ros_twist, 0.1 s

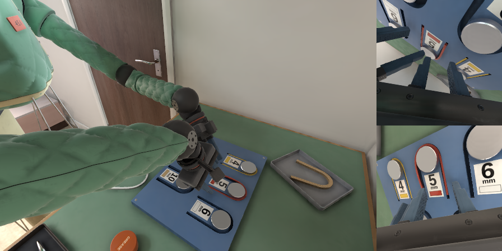R 596 -612 52, 48 -4 -88, -76 -52 -39, 47. L 640 -550 66, 20 -72 -67, 72 57 -40, 32. Camera 402 -900 500, 31 75 -59, 92 -39 -1

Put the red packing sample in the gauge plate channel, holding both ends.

right_twist: {linear: {x: 0.093, y: 0.002, z: 0.005}, angular: {x: -0.44, y: 0.48, z: -0.08}}
right_gripper: {position: 0.058}
left_twist: {linear: {x: -0.015, y: 0.149, z: 0.095}, angular: {x: 0.18, y: 0.00, z: 0.33}}
left_gripper: {position: 0.044}
